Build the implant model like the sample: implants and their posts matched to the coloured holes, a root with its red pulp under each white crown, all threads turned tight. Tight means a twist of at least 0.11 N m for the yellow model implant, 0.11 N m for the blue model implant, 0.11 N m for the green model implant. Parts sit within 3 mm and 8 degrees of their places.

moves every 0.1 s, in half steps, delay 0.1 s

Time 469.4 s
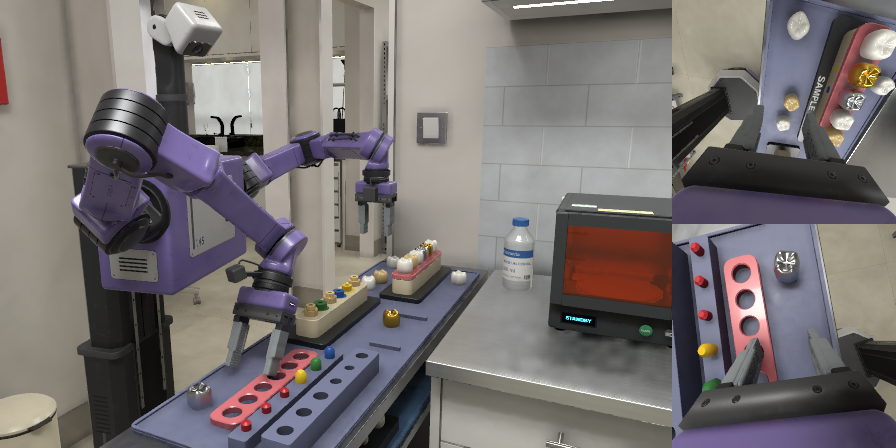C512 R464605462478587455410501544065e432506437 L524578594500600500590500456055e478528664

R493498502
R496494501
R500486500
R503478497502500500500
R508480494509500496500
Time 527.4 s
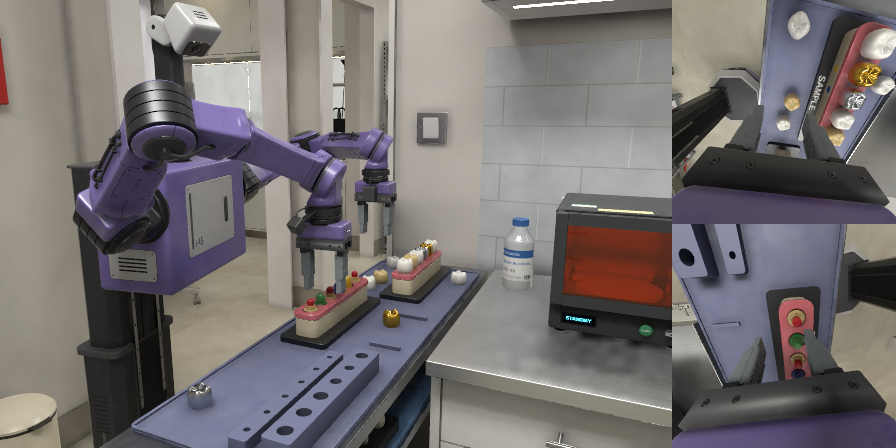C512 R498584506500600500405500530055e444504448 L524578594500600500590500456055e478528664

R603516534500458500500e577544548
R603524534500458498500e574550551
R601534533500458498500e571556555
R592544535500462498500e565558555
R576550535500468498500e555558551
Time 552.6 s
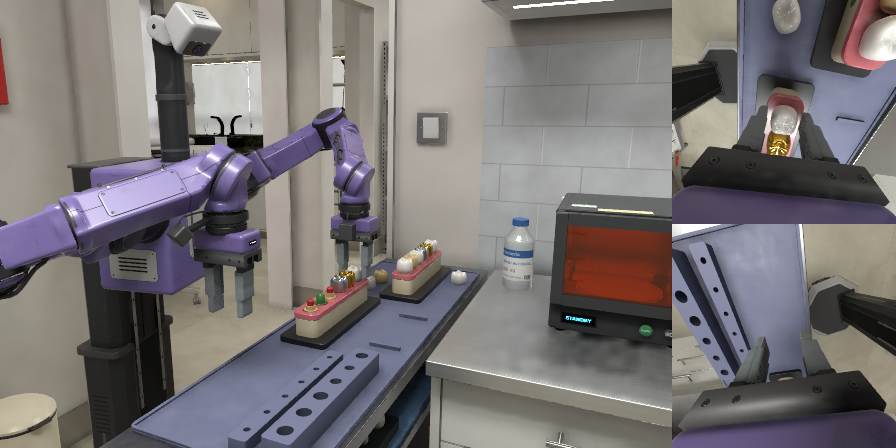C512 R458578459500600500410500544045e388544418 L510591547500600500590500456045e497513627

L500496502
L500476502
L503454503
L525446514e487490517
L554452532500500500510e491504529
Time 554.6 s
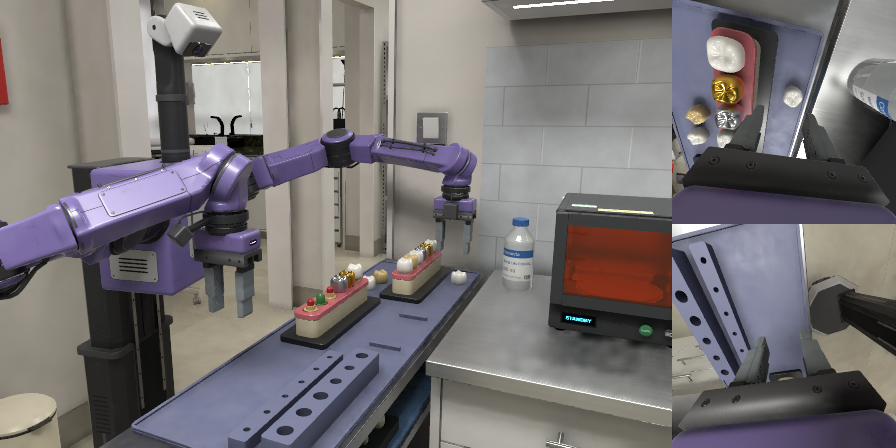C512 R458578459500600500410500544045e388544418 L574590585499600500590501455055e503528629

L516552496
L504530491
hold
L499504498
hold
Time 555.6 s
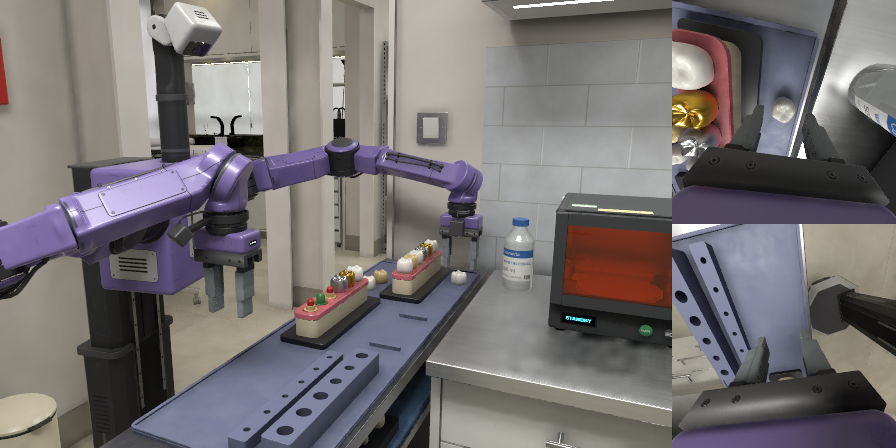C512 R458578459500600500410500544045e388544418 L576598584500600500588500453055e504532627

L498520500500536500500
L498520500500540500500
L498520500500540500500
L500518500500536500500
L500518500500532500500
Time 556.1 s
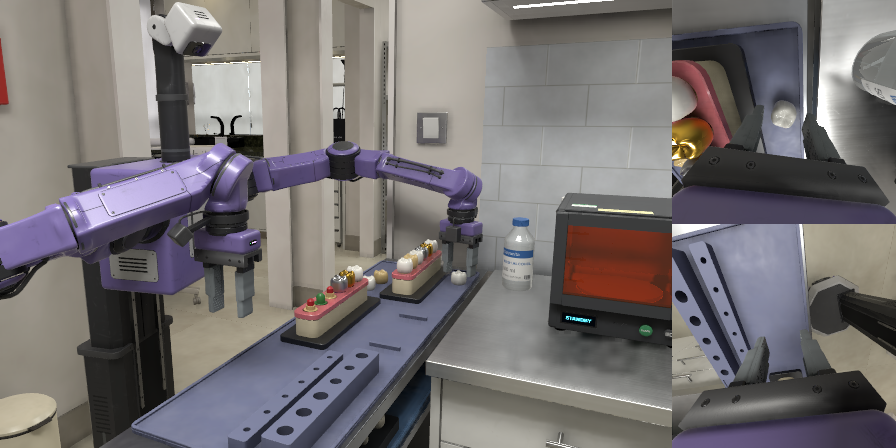C512 R458578459500600500410500544045e388544418 L576602584500600500572500431055e505534627

L498520500500524500500
L498518500500516500500
L500512500500508500500
L500506502
hold
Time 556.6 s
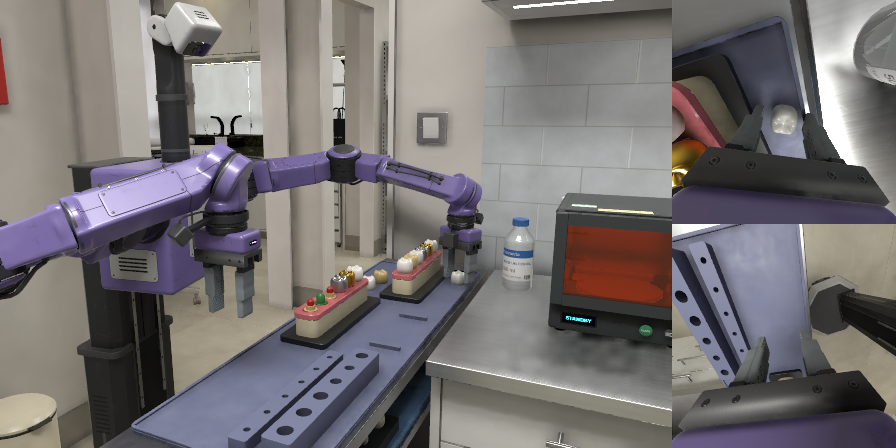C512 R458578459500600500410500544045e388544418 L576605584500600500561500421055e505537627

hold
hold
L500500500500500500460
L500500500500500500460
L500500500500500500460
L500500500500500500490
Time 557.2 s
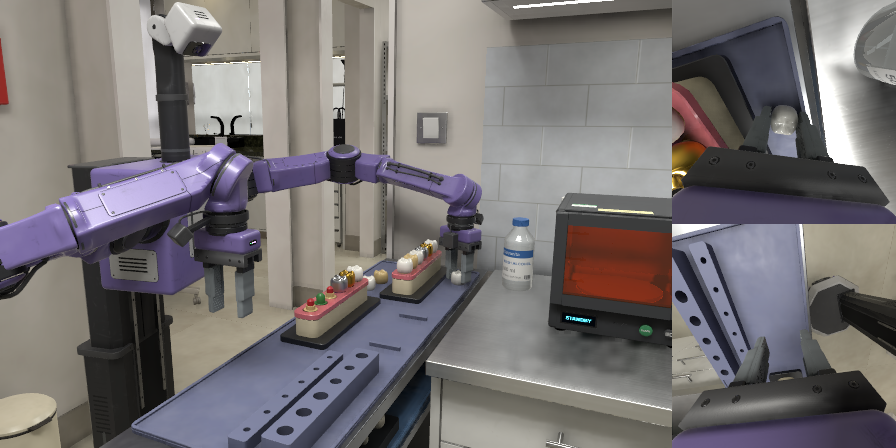C512 R458578459500600500410500544045e388544418 L576605584500600500561500421035e505537627

L500498500500500500490
L500488500500500500490
L499470498e500494502
L485440486500498500500e494478509
L467412473500496500500e488460514
L450394459500492500500e484444515
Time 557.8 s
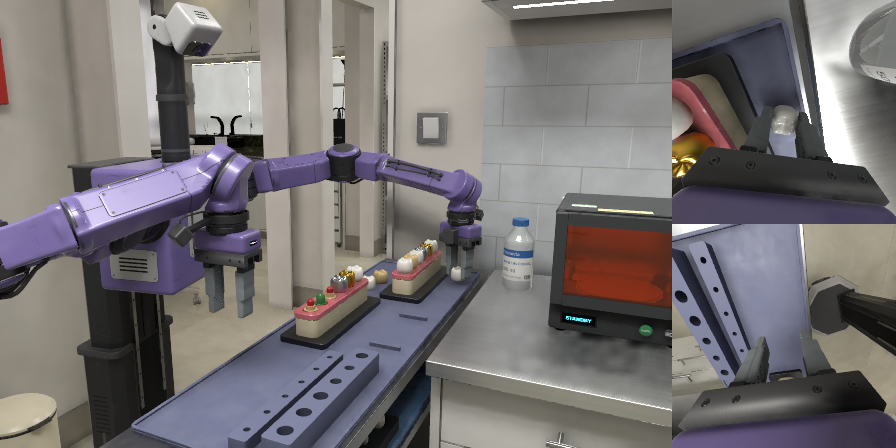C512 R458578459500600500410500544045e388544418 L575601584500600500561500421035e504535628

L436394449500490500500e483442512
L423414438500488500500
L413438429500486502500
L402466420500484502500
L397484415500484502500
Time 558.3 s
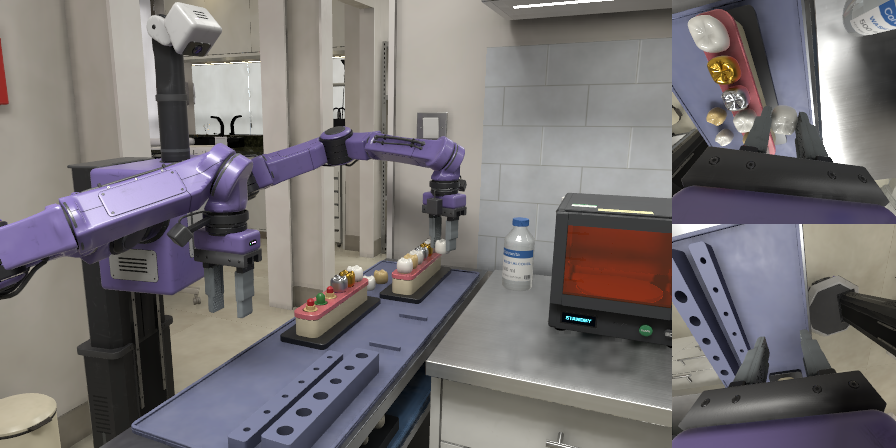C512 R458578459500600500410500544045e388544418 L559581571501600500568499427035e500522631

L394496412501484502500e494470482
L393500410500484502500e496472476
L393500410500482502500e498472468
L394500412500482502500e497470460
L394500412500484502500
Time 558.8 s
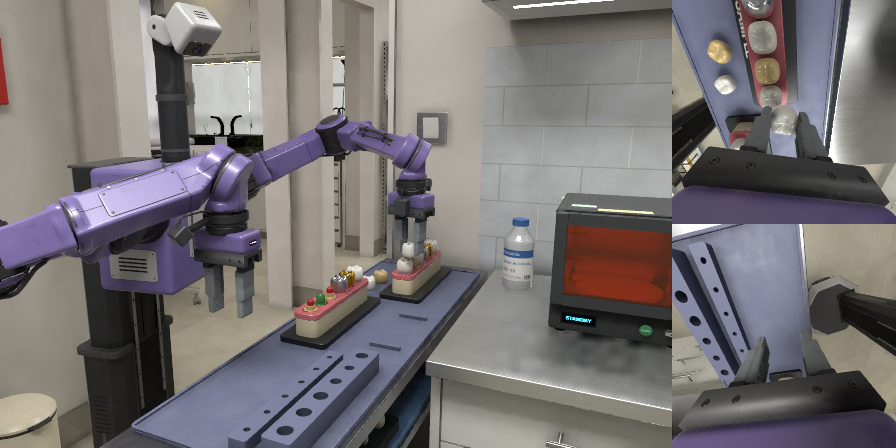C512 R458578459500600500410500544045e388544418 L537579552501600500577500436035e499515625

L394500412500484502500
L394500412500484500500
L396500414500484500500e492470434
L396502414500484500500
L397502415498484501500
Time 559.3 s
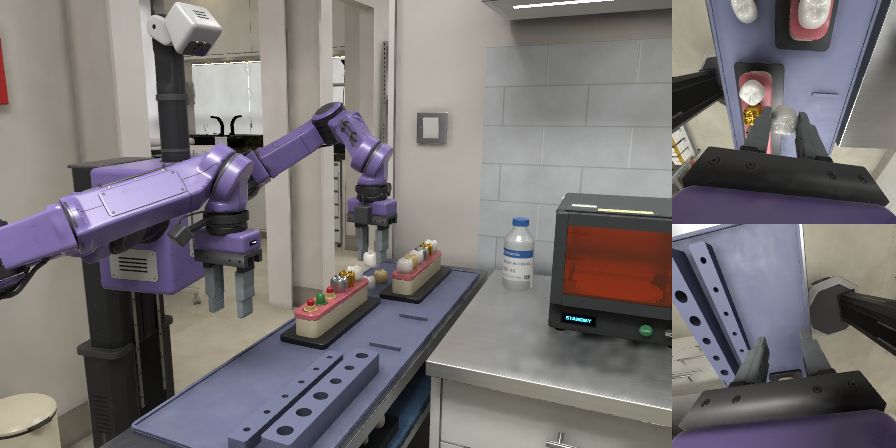C512 R458578459500600500410500544045e388544418 L516579535501600501583500445035e497508615

L403506418498484501500
L413510427498486501500
L437520447500490502500e491496446
L464526470e500506467
L486524488e504510484
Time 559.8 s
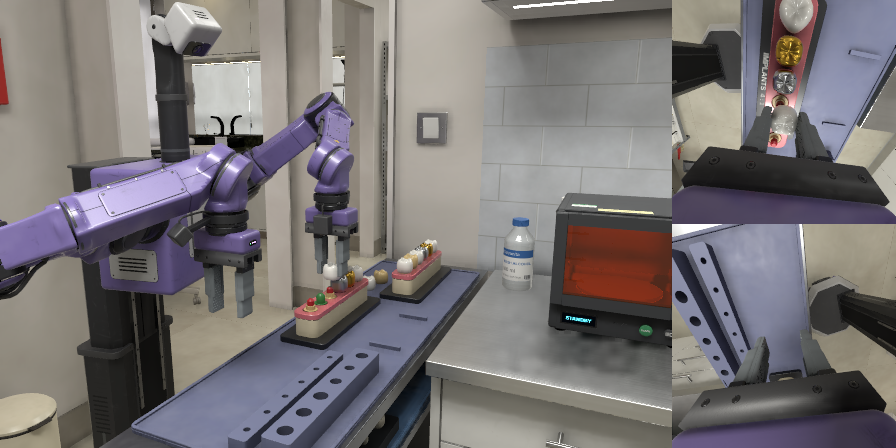C512 R458578459500600500410500544045e388544418 L496581518500600500589500454035e494504599

Le503504497
hold
hold
hold
hold
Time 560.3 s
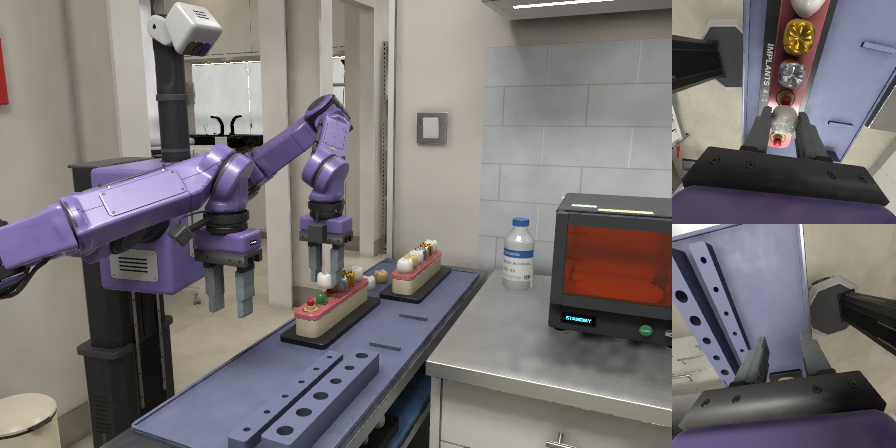C512 R458578459500600500410500544045e388544418 L494584517499600500589501455035e494505597

hold
hold
L501500504499498498500
L504502509499500496500
L505502512497500495500
L507502512
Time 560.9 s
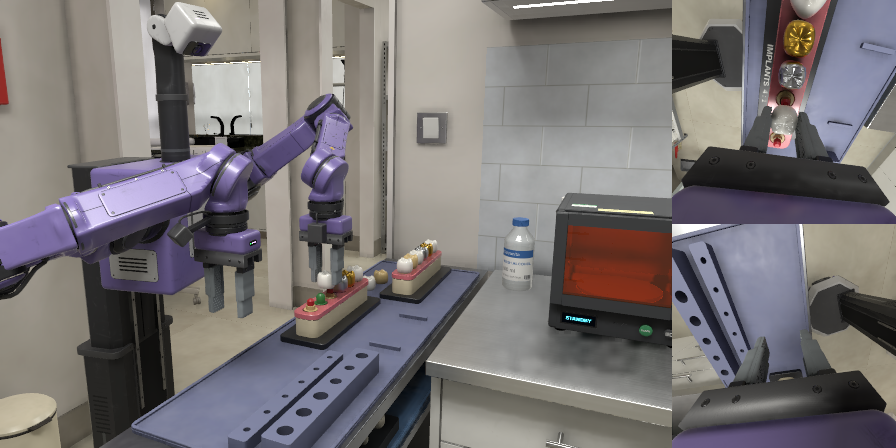C512 R458578459500600500410500544045e388544418 L495584517501600500590499455035e494504598

L507502512499500496500
L507502512499500496500
L504504509498500493500
L498508508496500493500
L497510505494500490500
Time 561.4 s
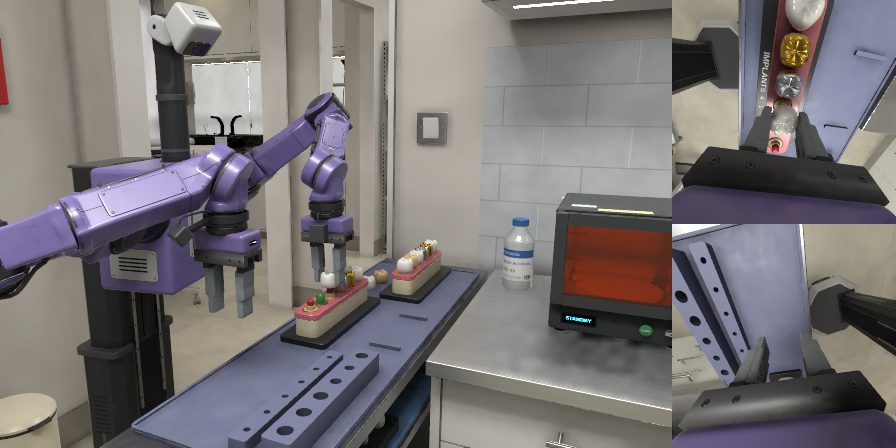C512 R458578459500600500410500544045e388544418 L496585520504600498589496455035e494504600

L497512503495500488500
L498512501495500488500
L498512501496500491500
L498510500
L500508500
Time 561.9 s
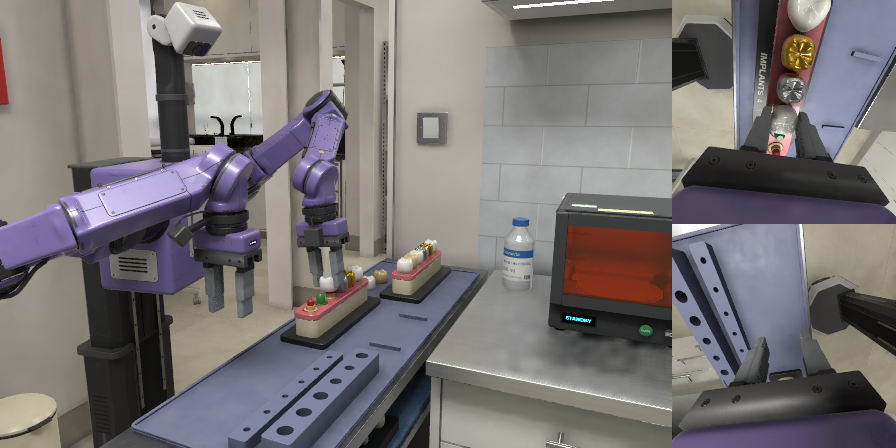C512 R458578459500600500410500544045e388544418 L496588520512599494589487456035e493502601

L502506499
L504504499
hold
L502504499500500502500
L500506500501500504500e509512498
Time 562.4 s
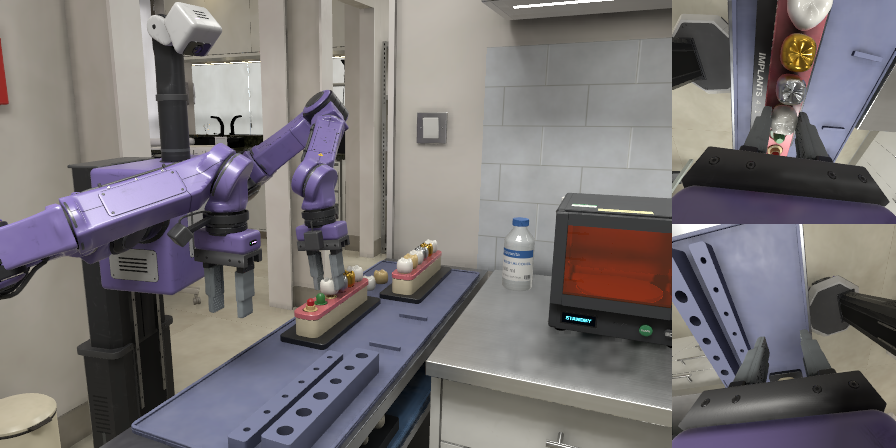C512 R458578459500600500410500544045e388544418 L496589520512599494589486456035e493502601

L500508500504500509500e512518495
L500506500508500516500e515522491
L500506500510500519500
L500504500508500516500
hold
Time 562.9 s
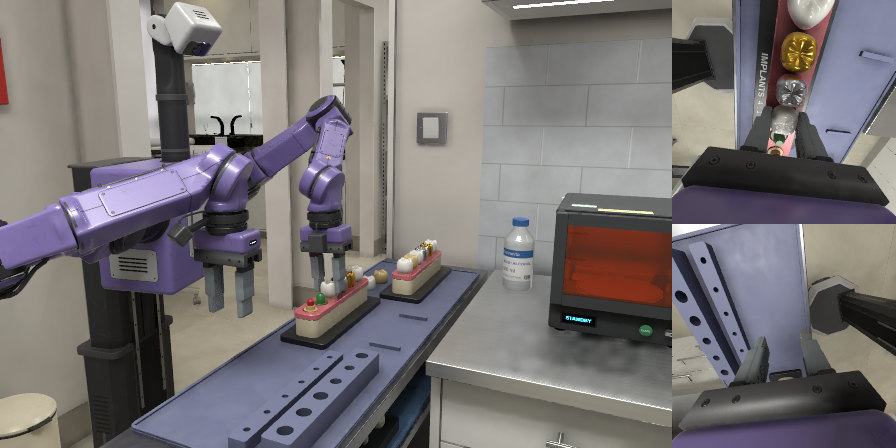C512 R458578459500600500410500544045e388544418 L496590520504600498589495455035e496506600

hold
hold
hold
hold
hold
L500502500500500500510
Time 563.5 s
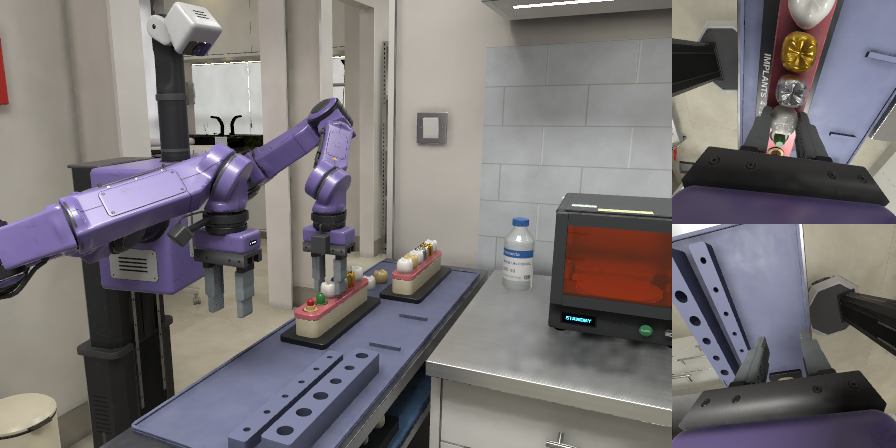C512 R458578459500600500410500544045e388544418 L496591520500600500589500455035e496507599

hold
L500500500
L500484500
L500458500
L509446521
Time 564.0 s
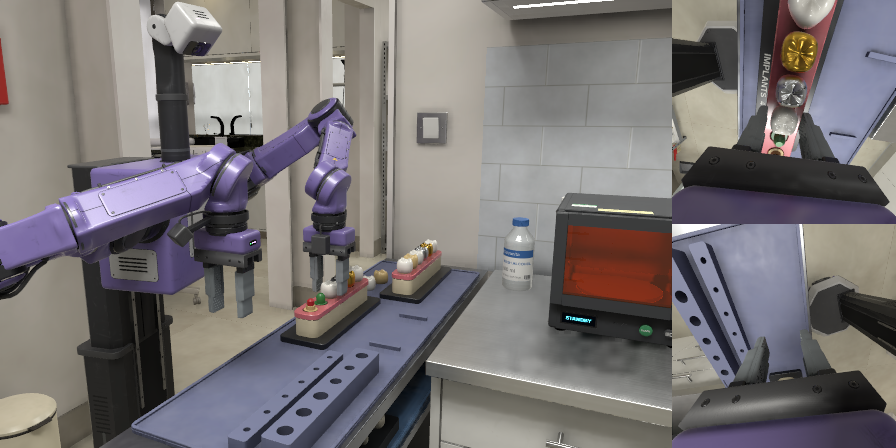C512 R458578459500600500410500544045e388544418 L496589520500600500589500455045e496506599

L521448555500500500510e492484564
L534468589e497496594
L542484611e497506611
L548496623e494514616
L549502626e489520619
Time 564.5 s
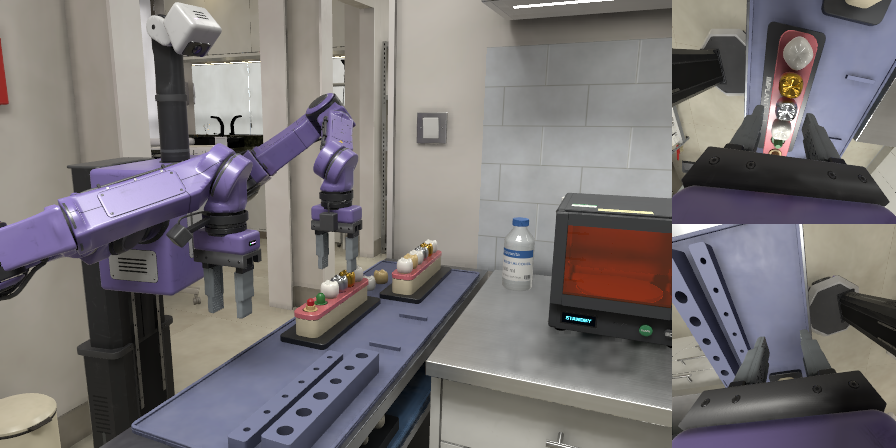C512 R458578459500600500410500544045e388544418 L502581535500600499589500455055e494505619

L549506626e484528615
L548510623e476534612
L548522623e474542605
L547538619e474550597
L541552607e477554583
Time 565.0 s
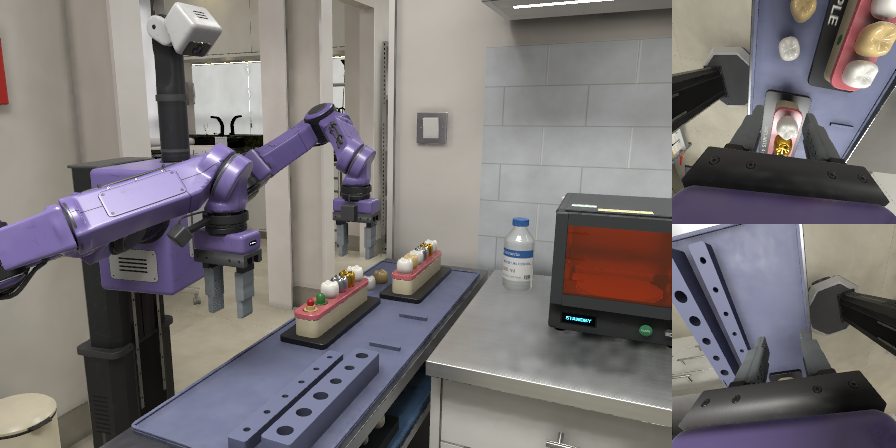C512 R458578459500600500410500544045e388544418 L512583559500600499589500455055e491510639

L535564591e482554566
L524564562e492546539
L511556530
L505538505
hold
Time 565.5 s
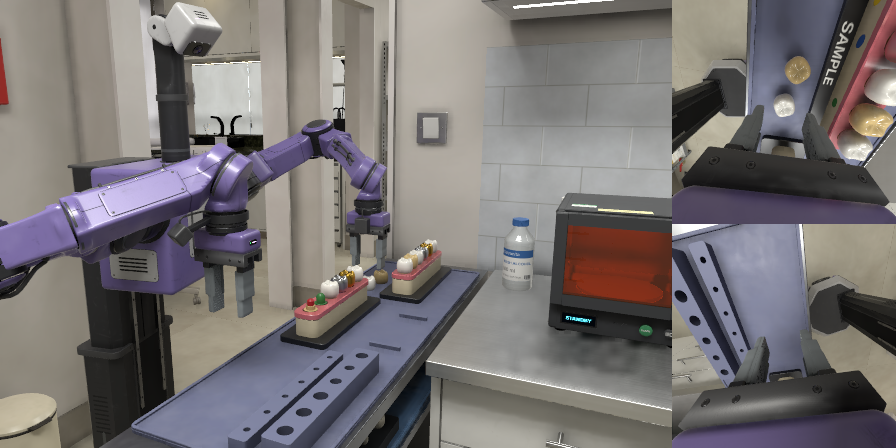C512 R458578459500600500410500544045e388544418 L519595576500600499589500455055e488521652

hold
hold
hold
L500506500500488500500
L500514500500476500500
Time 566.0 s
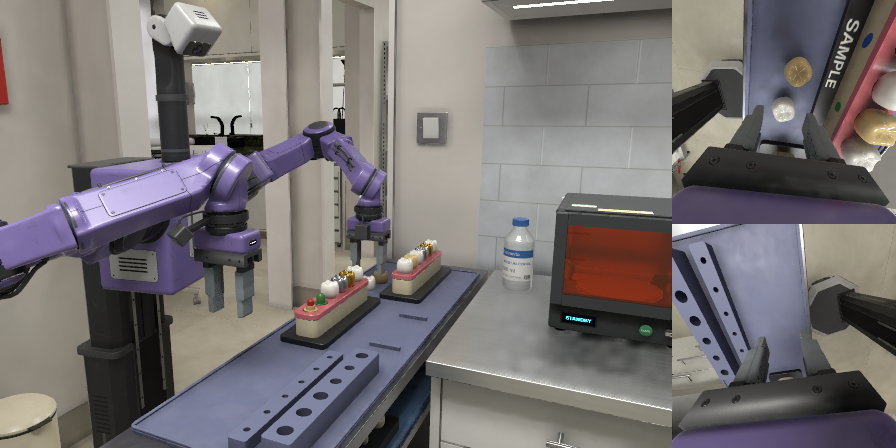C512 R458578459500600500410500544045e388544418 L519597576500600500590500457055e489521651

L498522500500464500500
L498524500500460500500
L498526500500460500500
L500524502500464500500
L500524502500472500500
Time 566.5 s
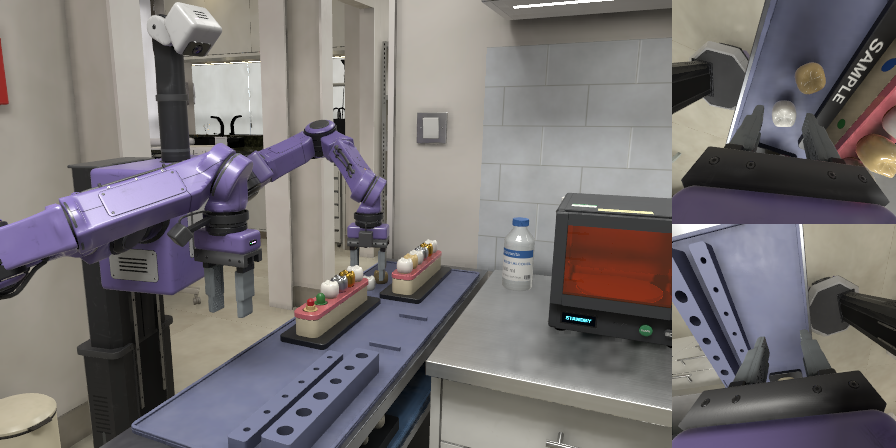C512 R458578459500600500410500544045e388544418 L519602575500600500598500480055e489521650

L500522500500480500500
hold
hold
hold
L500500500
L500500500500500500460
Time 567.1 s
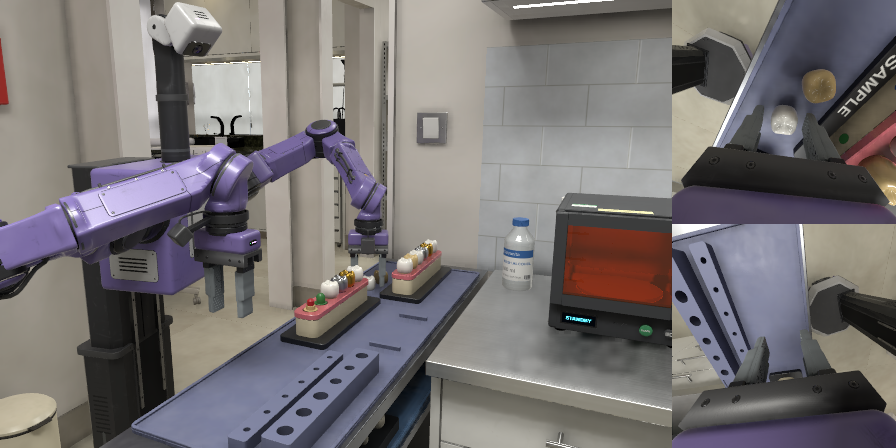C512 R458578459500600500410500544045e388544418 L519605576500600500600500492055e490521649

L500500500500500500460
L500500500500500500460
L500500500500500500490
L500494500500500500490
L500482500500500500490e497502505
L495456488500502500500
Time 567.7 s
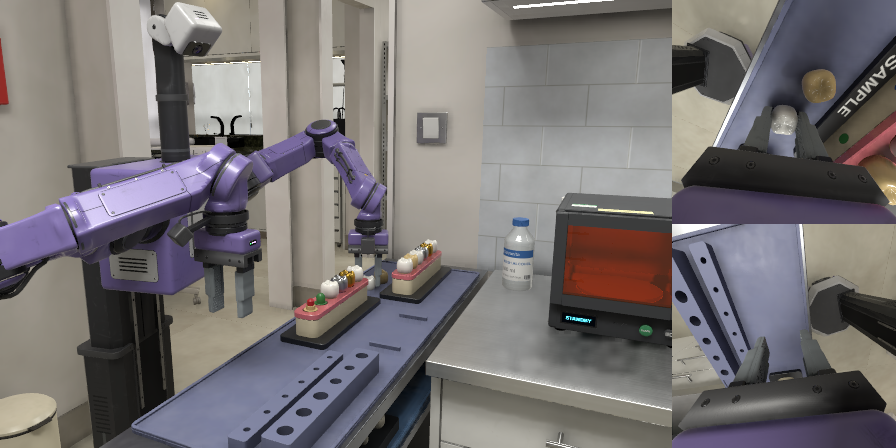C512 R458578459500600500410500544045e388544418 L519605576500600500600500492035e490521649

L487426470500504500500
L476404447500508500500
L468396428500510500500
L462406412500512500500e505442437
L457424401500514500500e513450423
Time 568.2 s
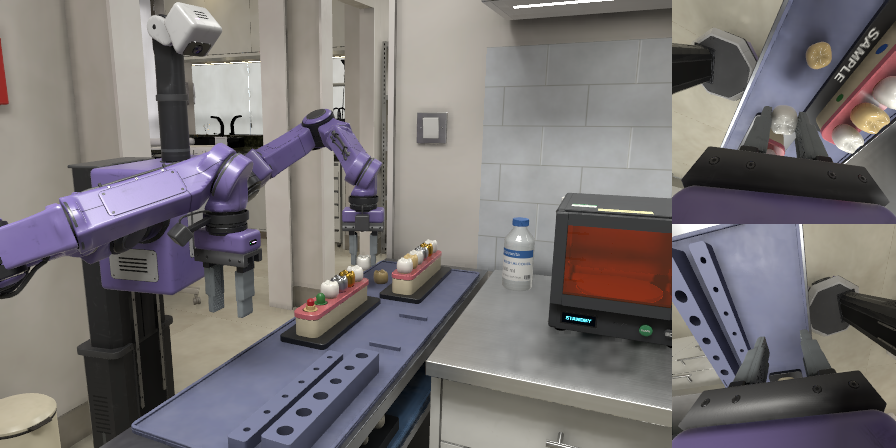C512 R458578459500600500410500544045e388544418 L515588566500600500599500487035e489513645

L453450390500516500500e518458410
L449474380500518502500e522466396
L446492375498518501500e522476388
L445500373498518501500e517484383
L445502373498518500500e513492382
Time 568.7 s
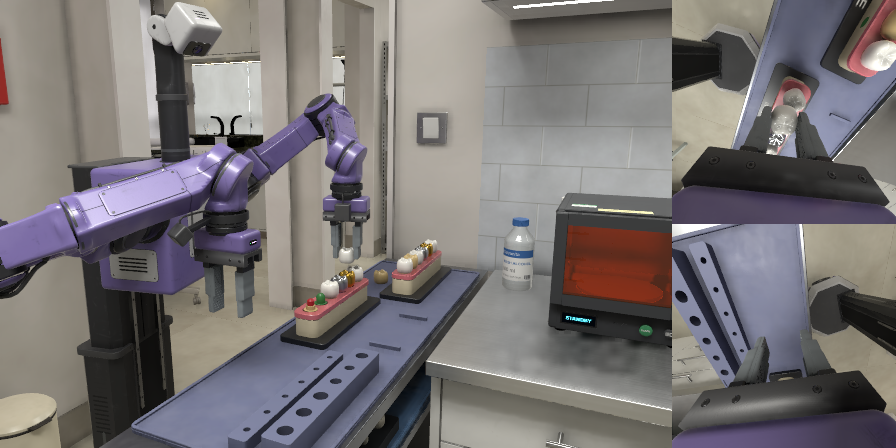C512 R458578459500600499410500544045e388544418 L504579542500600501597500475035e492504624

L445502373498518500500e506498378
L445502371498518500500e499504378
L445502371498518500500e493510379
L448504376498516500500
L450508385498516500500
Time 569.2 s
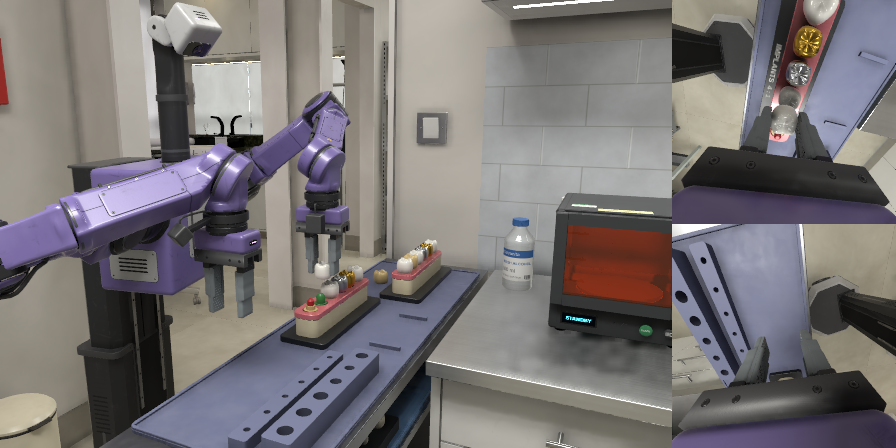C512 R458578459500600499410500544045e388544418 L491580511500600501592500461035e492504592

L461516408498512501500
L476526440498508500500
L489528470498504500500
L499518489498502500500
hold
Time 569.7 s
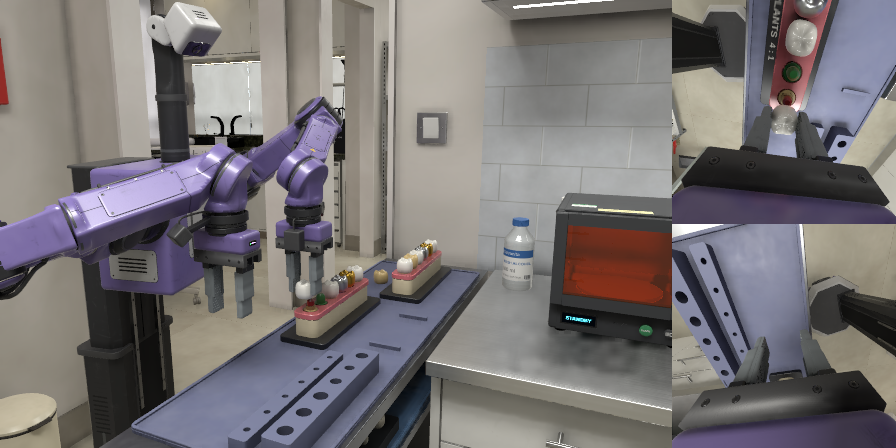C512 R458578459500600500410500544045e388544418 L485584499500600500590500456035e490507579

L502502500
hold
hold
L503500503
L504500507499500498500
L508502510
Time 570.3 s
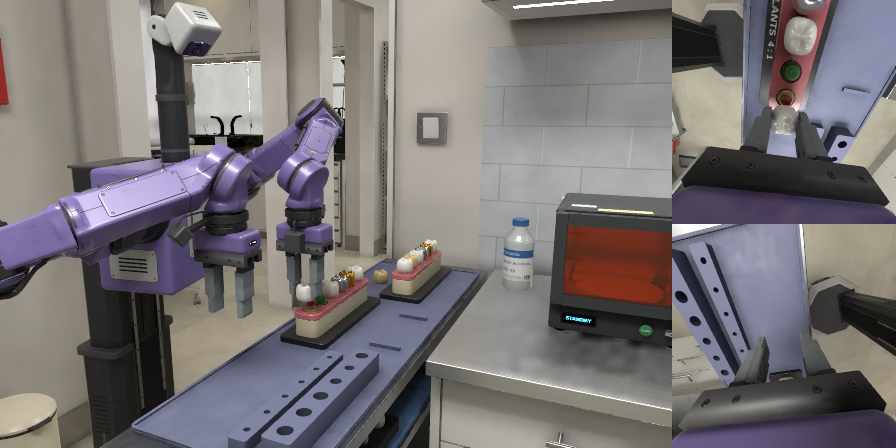C512 R458578459500600500410500544045e388544418 L486584499500600500590500456035e490507580

L507502512499500498500e507502514
L507504512499500496500e509502515
L507504512e507500514
L507502512497500495500
L504504509497500495500
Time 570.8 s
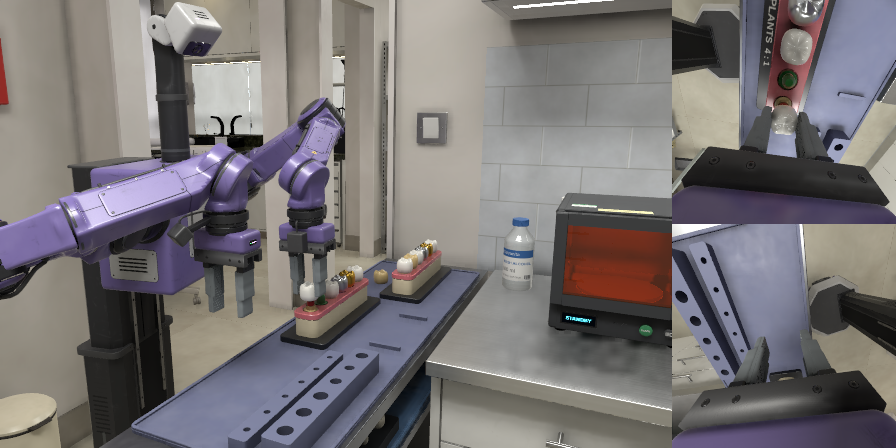C512 R458578459500600500410500544045e388544418 L487585501503600499590497456035e491507582

L500506506496500493500
L497510503496500491500
L497512503495500488500
L498512501495500488500
L498512501494500490500
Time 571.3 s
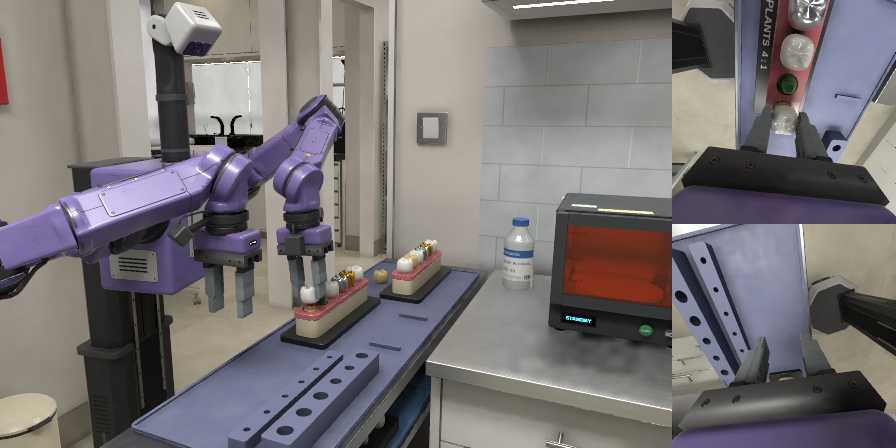C512 R458578459500600500410500544045e388544418 L487587502510599495589489456035e490505584

L498510501
L500508500
hold
L504504499
hold
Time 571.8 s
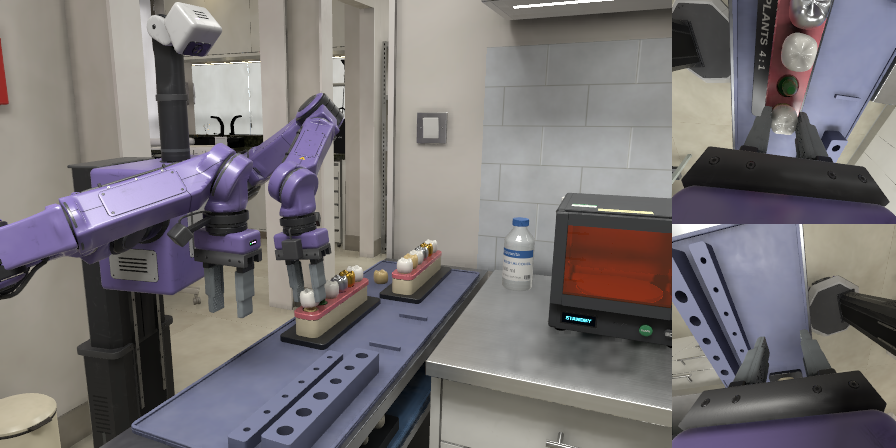C512 R458578459500600500410500544045e388544418 L487589502512599494589486456035e490505584

L502504499501500502500
L502506500503500505500
L500508500506500510500
L500508500508500516500
L500506500508500516500
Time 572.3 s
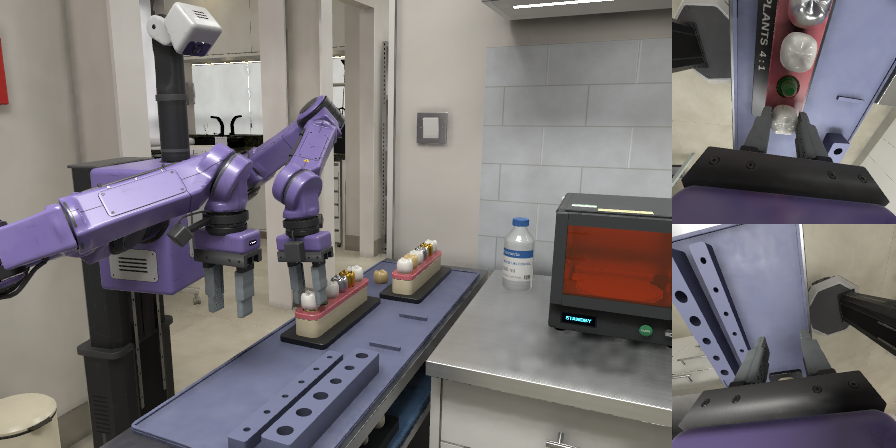C512 R458578459500600500410500544045e388544418 L487590502509600496589490456035e491506583

L500506500507500514500
L500504500504500509500
hold
hold
hold
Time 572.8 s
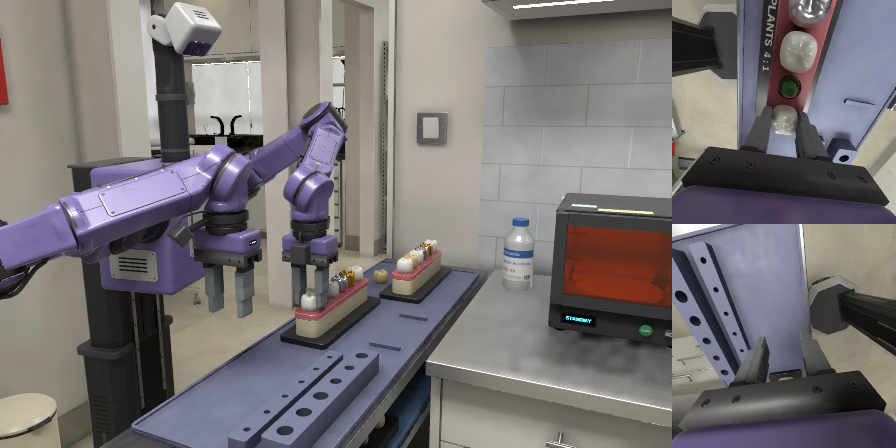C512 R458578459500600500410500544045e388544418 L487591502500600500590500456035e493509582

L500502500500500500510
hold
hold
hold
L500494502
L500472502
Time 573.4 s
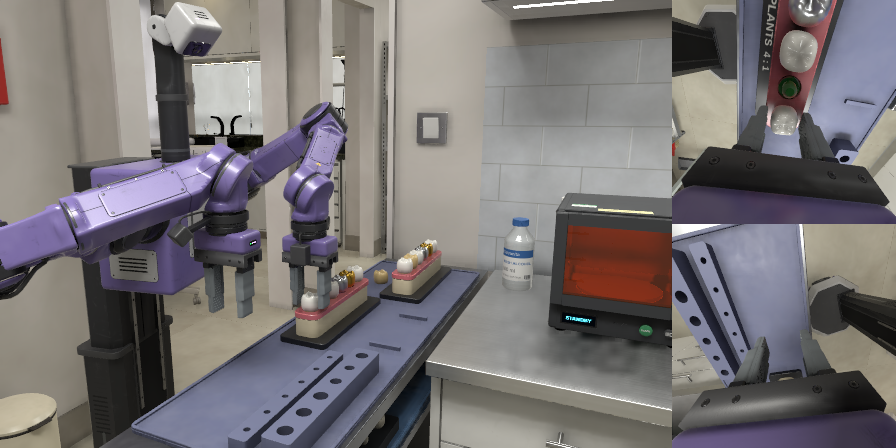C512 R458578459500600500410500544045e388544418 L487591502500600500590500455045e493510582

L504450507500498500500e496482517
L516444535500490500500e500474543
L529456567500482500510e505472571
L541476599500476500500e509474595
L548490615500472500500e508480607
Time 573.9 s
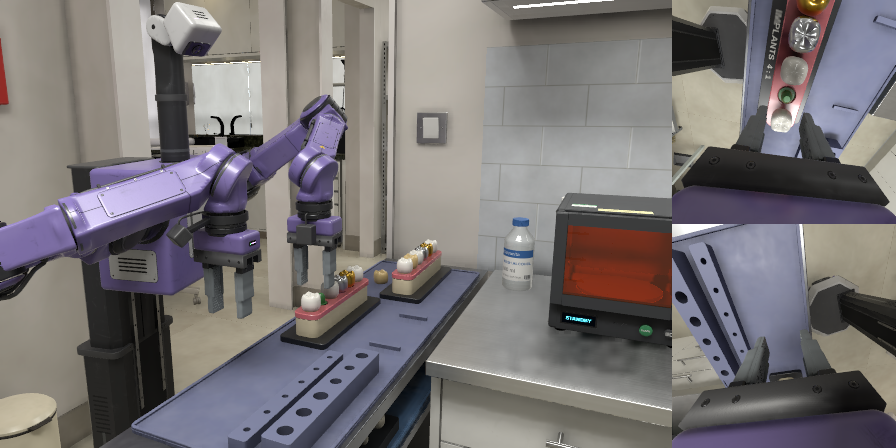C512 R458578459500600500410500544045e388544418 L491582509500600500592500462055e492505588

L553498620500470500500e505486613
L552502622502470500500e499490611
L552502622502470500500e493496612
L550502622502468500500e489500611
L552502622502468500500e483506609
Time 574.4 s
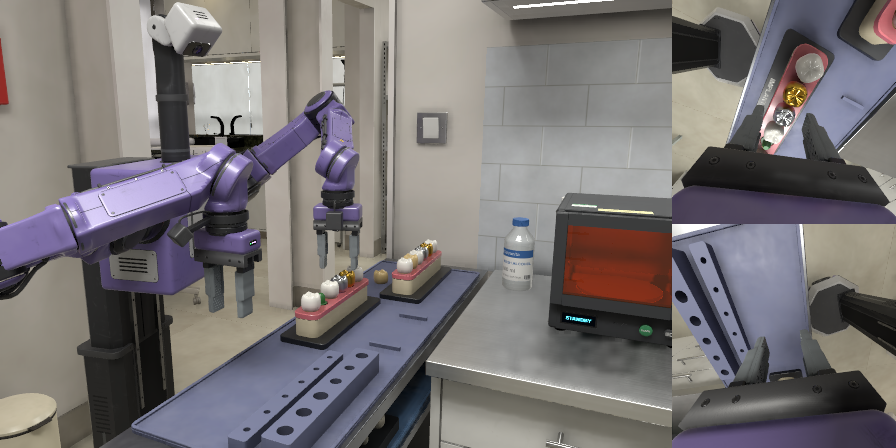C512 R458578459500600500410500544045e388544418 L502581534500600499598499483055e493502612

L552504622502468500500e478512606
L552506622502470500500e475518603
L550510622502470500500e471524600
L551520620502470500500e471532594
L551530618502470500500e470538587
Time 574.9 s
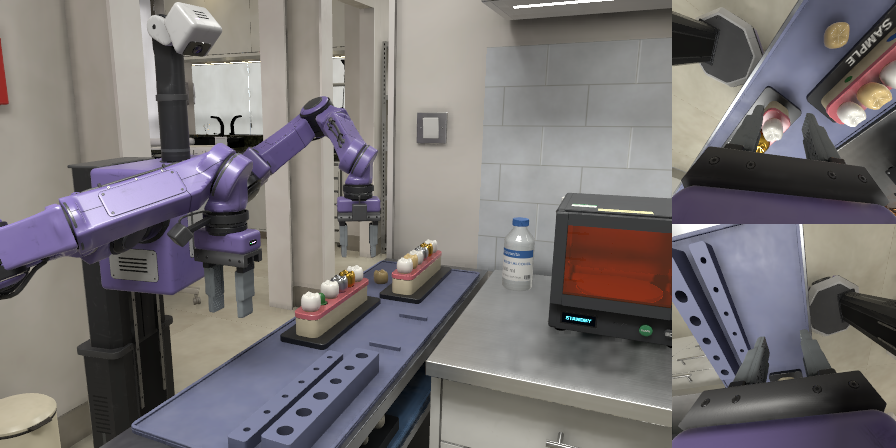C512 R458578459500600500410500544045e388544418 L514583563500600499600500508055e487507640

L549536617502470500500e472544582
L548540613502470500500e471546575
L547546600502474499500
L542550580502478499500
L532550547502486499500
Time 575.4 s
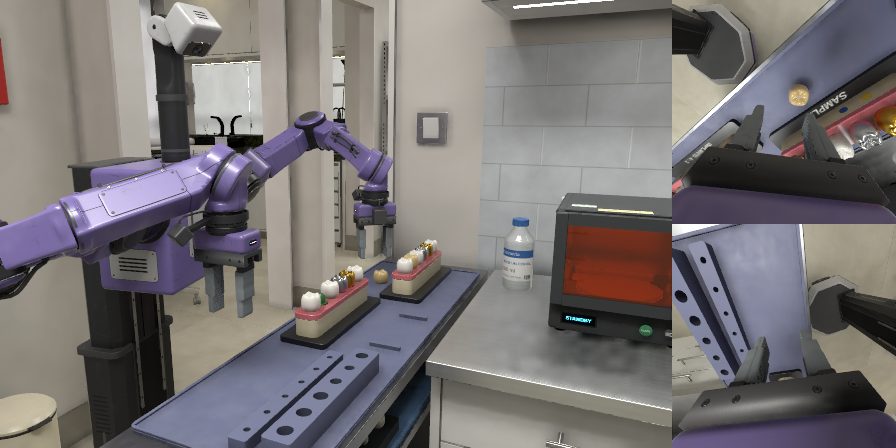C512 R458578459500600500410500544045e388544418 L524592586500600499596500528055e482516655

L520542517
L510526500
L505512497500498500500
hold
hold
